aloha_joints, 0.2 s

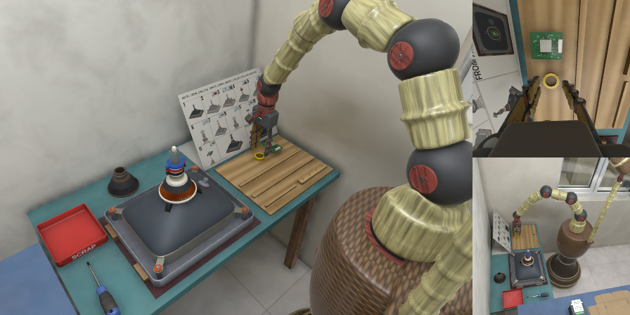R joints 26 38 34 73 1 33 73, 601 -282 53, 1 0 -100, -99 17 -1, 50. Torso joints 227. Base. Camera 81 609 834, 45 -63 -63, -79 -61 5
[0.462, 0.668, 0.599, 1.282, 0.010, 0.580, 1.273, 0.38, 0.227, 0.000, 0.000, 0.000]

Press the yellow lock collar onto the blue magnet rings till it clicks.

[0.463, 0.701, 0.604, 1.262, 0.011, 0.562, 1.272, 0.38, 0.227, 0.000, 0.000, 0.000]
